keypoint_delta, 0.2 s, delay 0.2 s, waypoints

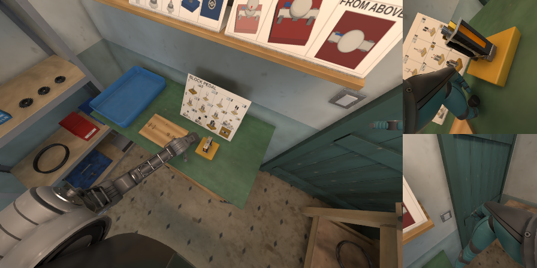R 415 234 134, 0 82 57, 100 0 -1, 96, tips 15 -12 123, 21 106 124, 4 106 125, -13 107 122. L -63 820 354, -21 92 34, -83 1 -55, 24, tips 15 -19 124, 15 -74 125, 6 -44 74, -10 -40 66. Base. Head 31 64. Camera 846, 0 90 44, 100 0 0

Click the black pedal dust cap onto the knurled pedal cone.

R501500501498499496498500500 L520522472459459551466459555i500500500m500500500r500500500 B500499500
